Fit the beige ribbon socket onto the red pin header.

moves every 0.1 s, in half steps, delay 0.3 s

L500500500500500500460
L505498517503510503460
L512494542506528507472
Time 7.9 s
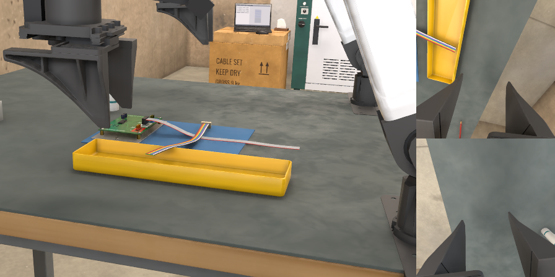C517 R502534536501600499482499402075 L477536392501600501483501402075

L525494580509548510500
L542494619510568512500
L553500651511582509500
L556514665510590506500
L554520670512592505500
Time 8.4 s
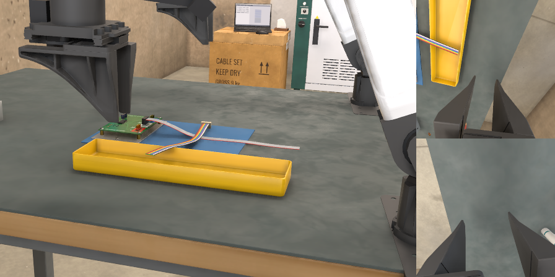C517 R502534536501600498482499402075 L477537394500600502478502403034

L545520670513594509500
L545524668513596511500
L544530671513598511500
L542536673516602512500
L541538677516606512500
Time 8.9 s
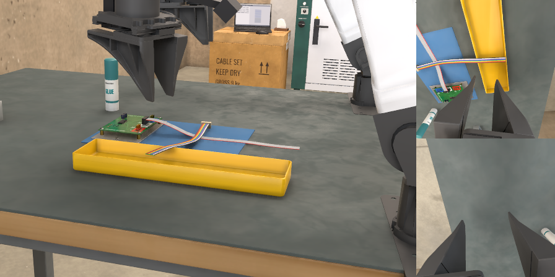C517 R502534536501600498482499402075 L488537423498600507432504427034

L542544673518608512500
L543552662516608512500
L540554643515600510500
L535554619513588509500
L526550594512570505500
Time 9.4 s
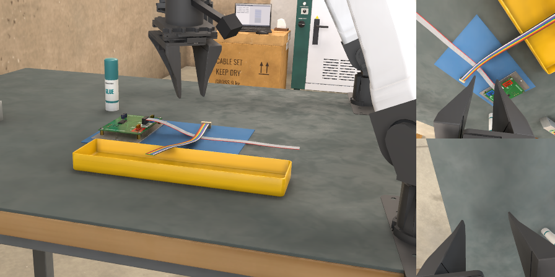C517 R502534536501600498482499402075 L497543449499599513404502473034

L517544574509552504500
L507534556
hold
L498514532
hold
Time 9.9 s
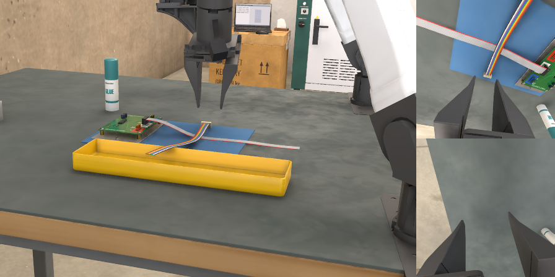C517 R502534536501600498482499402075 L503551465502599516401500514034

hold
hold
hold
L499510519
L491518521504506499500
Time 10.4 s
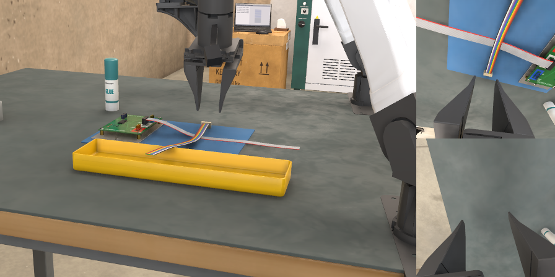C517 R502534536501600498482499402075 L503552467502598517402499519034

L484532523505506496500
L486550516503506495500
L492564508498506492500
L504564505
L511556503496506493500
L513546501
hold
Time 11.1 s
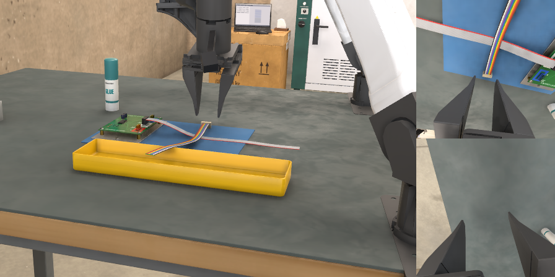C517 R502534536501600498482499402075 L502556468503598517402500521034

hold
hold
hold
hold
L508524500499502496466
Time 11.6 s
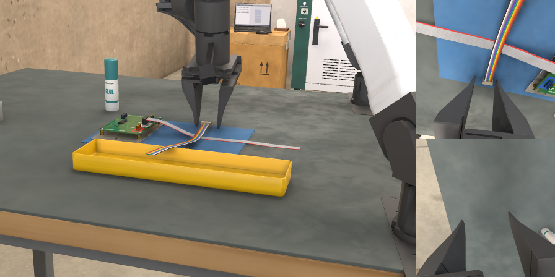C517 R502534536501600498482499402075 L503560469505599516403501523034

hold
hold
L509522495496502495500
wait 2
L503476489496486499500
L497438480494468502500
L488428472492446500500
L477424469487426499500
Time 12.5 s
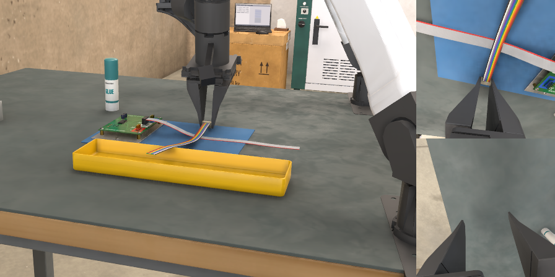C517 R502534536501600498482499402075 L503560469505598517403501523016

L460424470490412501500
L446432463492400500500
L435448454492394500500
L430464449491392498500
L427480448493390498500
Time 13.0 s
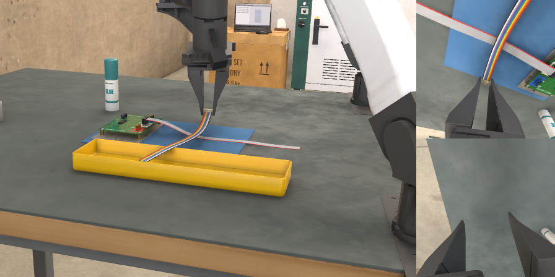C517 R502534536501600498482499402075 L501553468502599516400501502016

L423494449496390499500
L417502457500390500500
L416506465505390505500
L421504470510392506500
L432500471512396507500
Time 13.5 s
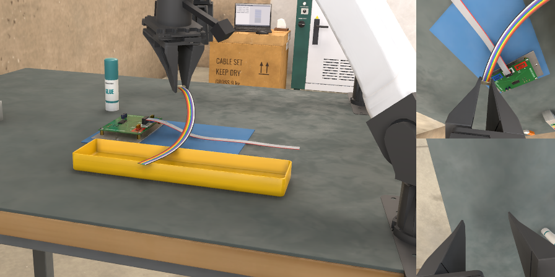C517 R502534536501600498482499402075 L490544463493599516410501456016

L445506474510406507500
L458514476510418507500
L475518478505436505500
L483510484505454505500
L484498494
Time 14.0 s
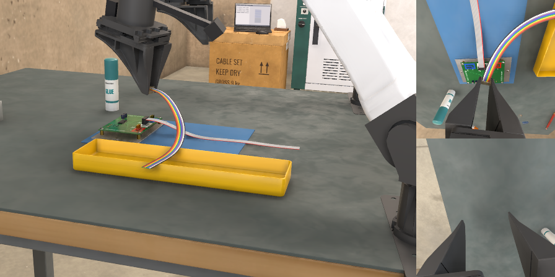C517 R502534536501600498482499402075 L479544456485598512446502416016

L485488500507480509500
hold
hold
hold
hold
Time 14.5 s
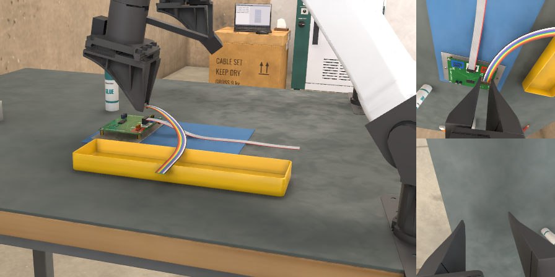C517 R502534536501600498482499402075 L476549452483598508473503404016

hold
L487508497501500502500
L485530498498502499500
L482542497
L482548497495504497500
L484550496
L488544495495502495500
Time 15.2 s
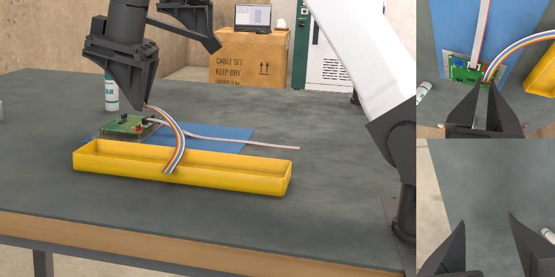C517 R502534536501600498482499402075 L476549453482598508475504403016

hold
L489520497
hold
hold
hold
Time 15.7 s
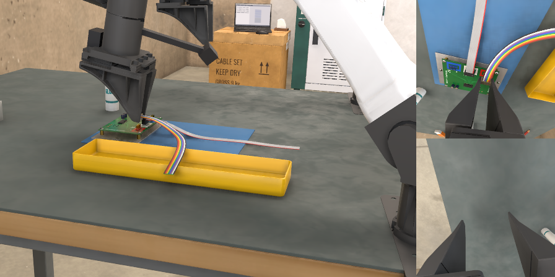C517 R502534536501600498482499402075 L475554453484599507474502403016

L495524497497500497500
L501534496495500495500
L505538495492500494500
L507538494492500492500
hold
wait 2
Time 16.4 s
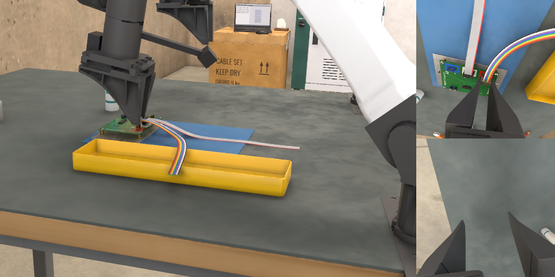C517 R502534536501600498482499402075 L475555452485599506474502403016

L506534492
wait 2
L524576475483500484500
L541616455472500475500
L556650441464500467500
L569676427456500460500
L570680424455500459500
L570676424
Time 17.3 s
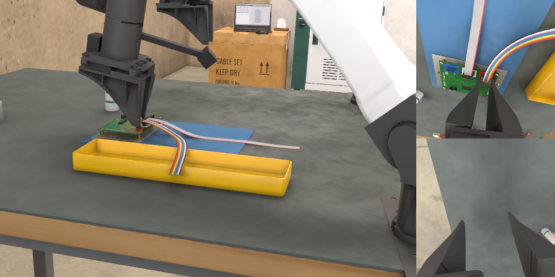C517 R502534536501600498482499402075 L475556453485599506474502403016

L570670424455500459500
L565656428458500462500
L550620442467500470500
L535572461480500481500
L518532476489500491500
L508492492499500498500
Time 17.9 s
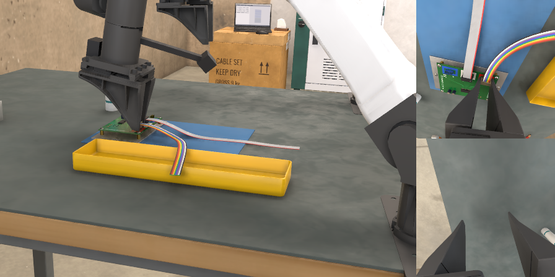C517 R502534536501600498482499402075 L475558452486599505474501403016

L500468500505500505500
L494450508508500508500
L493448510508500508500
L492448508508500508500
L494450508
hold
hold
L495472504505500505510
L496490501502500501509
L498494499501500502500
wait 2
L498496499
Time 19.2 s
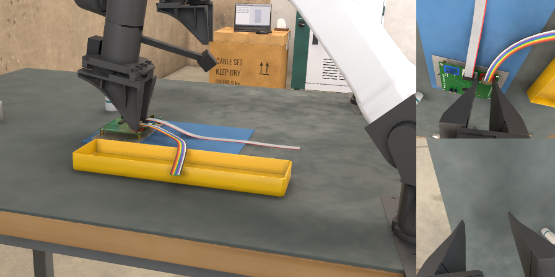C517 R502534536501600498482499402075 L475556453485599507474503403026

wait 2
L495474504504500505500
L493448506509500510500
L490420509514500515500
L488392510519500522500
L486368510523500525500
L490362509524500527500
L493382506521500523500
L497412503
L498444501
hold
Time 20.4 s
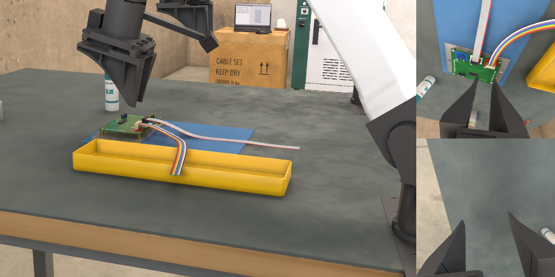C517 R502534536501600498482499402075 L473545454477596513474507404025

hold
hold
hold
hold
hold
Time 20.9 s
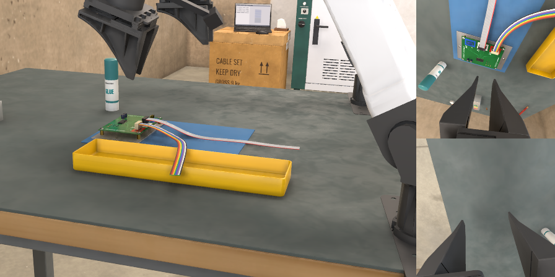C517 R502534536501600498482499402075 L473537454472594518473511404025

hold
hold
hold
hold
hold
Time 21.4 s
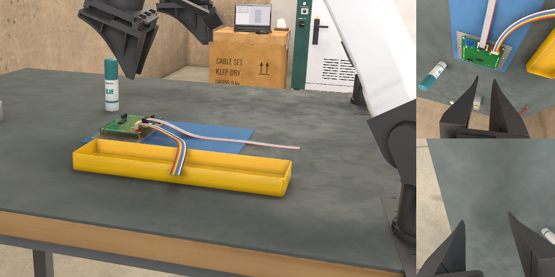C517 R502534536501600498482499402075 L473537454472594518473511404025

hold
hold
hold
hold
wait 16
L500478500503500503500
done
